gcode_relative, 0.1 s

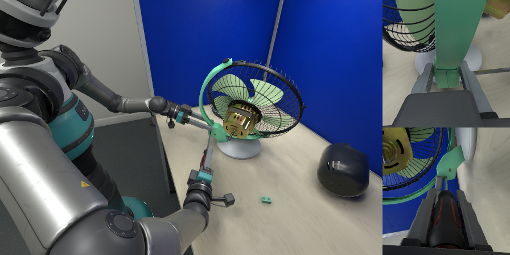R 430 -110 75, 50 86 -5, -25 9 -96, 30. L 496 38 90, 83 -43 -35, -46 -89 0, 38. Camera 256 -515 507, 22 78 -58, 95 -30 -3

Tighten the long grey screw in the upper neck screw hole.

T1 G91 G1 X-0.4 Y-1.7 Z0.3 A-2.5 B-5.2 C0.2 S0.0
T2 G91 G1 X0.0 Y0.0 Z0.0 A0.0 B0.0 C0.0 S26.0
